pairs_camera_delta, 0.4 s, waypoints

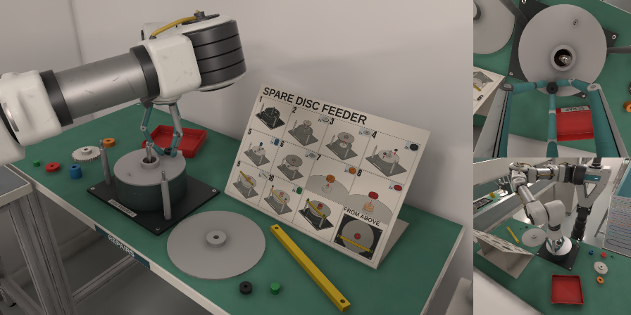R -178 -18 1062, -1 86 51, -64 -40 66, 23, tips 0 -18 199, 16 8 200, -15 9 199. Base. Camera 627, 0 -86 -51

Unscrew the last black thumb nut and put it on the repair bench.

position x=+1 y=+0 z=+1 rotation rx=+0.0 ry=-12.1 rz=-7.0 grip=-17 thumb thumb_x=+0 thumb_y=+9 thumb_z=-3 index index_x=-14 index_y=-7 index_z=-5 middle middle_x=+11 middle_y=-8 middle_z=-4 | base forward=-1 left=+0 turn_left=+0.0
